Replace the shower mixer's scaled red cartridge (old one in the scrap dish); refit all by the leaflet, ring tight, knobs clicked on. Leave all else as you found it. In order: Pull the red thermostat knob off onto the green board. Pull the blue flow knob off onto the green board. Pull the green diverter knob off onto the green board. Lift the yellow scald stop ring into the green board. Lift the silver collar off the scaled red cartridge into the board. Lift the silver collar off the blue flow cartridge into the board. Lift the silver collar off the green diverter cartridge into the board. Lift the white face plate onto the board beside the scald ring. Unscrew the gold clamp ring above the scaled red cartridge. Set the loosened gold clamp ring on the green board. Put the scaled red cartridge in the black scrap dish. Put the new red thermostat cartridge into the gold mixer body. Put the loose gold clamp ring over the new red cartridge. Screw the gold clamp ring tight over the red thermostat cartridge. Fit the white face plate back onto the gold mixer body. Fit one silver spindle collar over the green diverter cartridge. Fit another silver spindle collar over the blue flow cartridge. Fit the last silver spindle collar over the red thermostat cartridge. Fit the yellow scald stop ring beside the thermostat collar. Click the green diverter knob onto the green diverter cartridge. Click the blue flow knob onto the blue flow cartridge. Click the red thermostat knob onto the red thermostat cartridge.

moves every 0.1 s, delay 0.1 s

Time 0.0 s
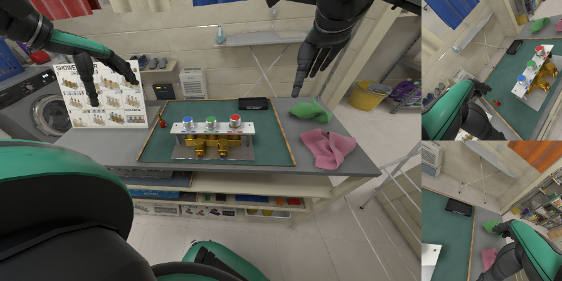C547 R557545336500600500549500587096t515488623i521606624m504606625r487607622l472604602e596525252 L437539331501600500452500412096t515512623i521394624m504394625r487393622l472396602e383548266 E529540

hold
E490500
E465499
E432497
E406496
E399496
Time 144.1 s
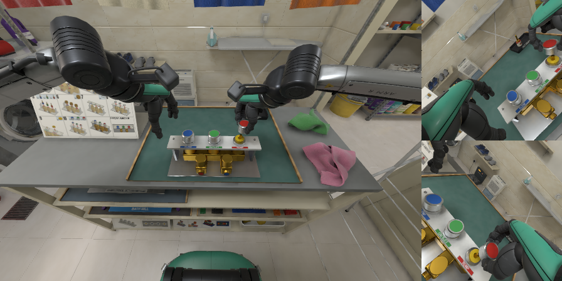C547 R528572329500600500473500596029t515524624i523567626m506568625r490543556l478541551e613523269 L470561320500600501479501402070t515496625i524411626m507411626r490459566l478461559e387536265 E501539

R499500498 L469484484499493500500
L475491487500494501500
L483497491
L492500496499498500500
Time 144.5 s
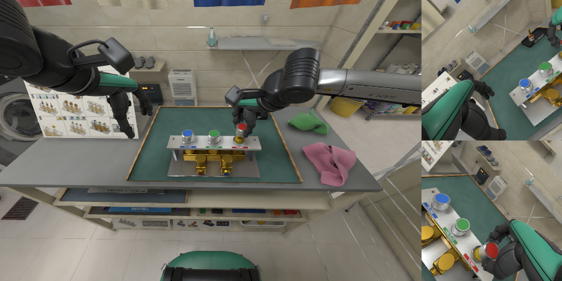C547 R527572326500600499472501596029t515524624i523567626m506568625r490543556l478541551e612523269 L457554313501600500490501401070t515496625i524411626m507411626r490459566l478461559e380533253 E501539

hold
hold
hold
R499504500501500500500 L500499500
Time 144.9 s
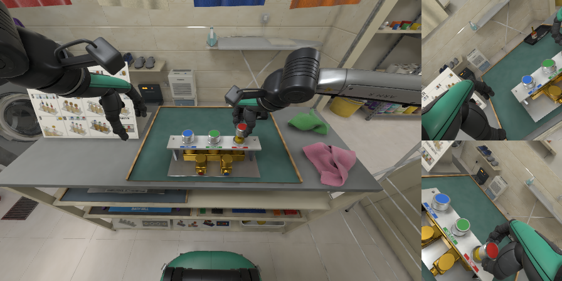C547 R527572326500600499472501596029t515524624i523567626m506568625r490543556l478541551e612523269 L455554312501600500492500400070t515496625i524411626m507411626r490459566l478461559e379532251 E501539

R498508500
R498512500
R499513500
R500513500
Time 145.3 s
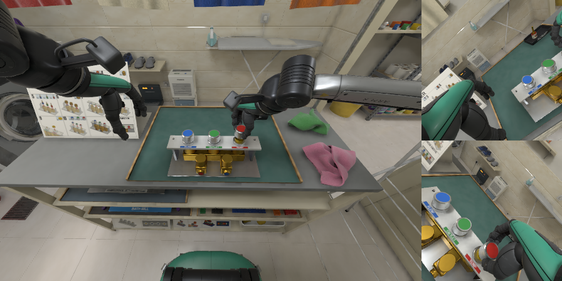C547 R526575327500600500472500596029t515524624i523567626m506568625r490543556l478541551e612524270 L455554312501600500492500400070t515496625i524411626m507411626r490459566l478461559e379532251 E501539

R500511500
R500510500
R500512500
R500512500
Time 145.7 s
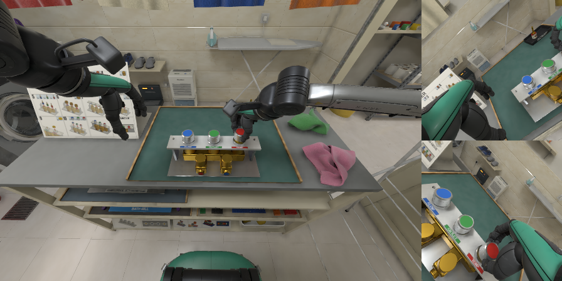C547 R526578327500600501472499596029t515523624i523567625m506567624r490543556l478541551e612526270 L455554312501600500492500400070t515496625i524411626m507411626r490459566l478461559e379533251 E501539

R500511500499500500500
R500507499
R500503499
R500499500
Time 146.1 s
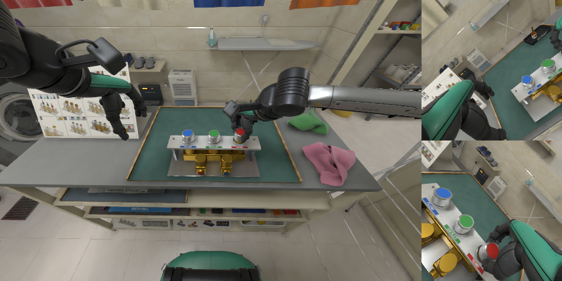C547 R526578327500600501472499596029t515523624i523567625m506567624r490543556l478541551e612526270 L455554312501600500492500400070t515496625i524411626m507411626r490459566l478461559e379533251 E501539

R500496499
R500496499
hold
hold
R499498500t502526492i499487496m500488495
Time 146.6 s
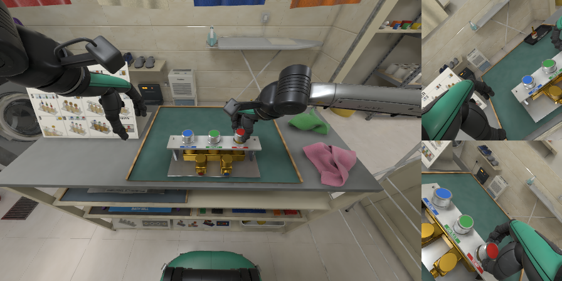C547 R526578327500600500472500596029t515523624i523567625m506567625r490543556l478541551e612525269 L455554312501600500492500400070t515496625i524411626m507411626r490459566l478461559e379532251 E501539

R499500500t501509498i500495499m500496499
Rt500499500i500501500m500501500
Rt500499500i499502500m500501500
Rt500499500i499502500m500502500
Rt500499500i500502500m500502500
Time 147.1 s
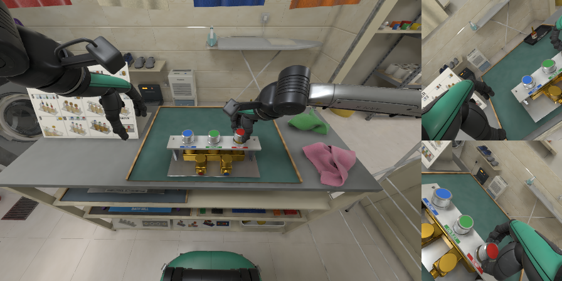C547 R526578327500600501472499596032t515521624i524568626m506569625r490543556l478541551e612526270 L455554312501600500492500400070t515496625i524411626m507411626r490459566l478461559e379532251 E501539

R500497499t501496500i500506500m500506500r500499501l500499501
R500493499t501490500i500511500m500511500r500499502l501498503
R501486500t500492500i500510500r500498506l501498505
R502480499500501500500t499500500i500502500m500501500r500499504
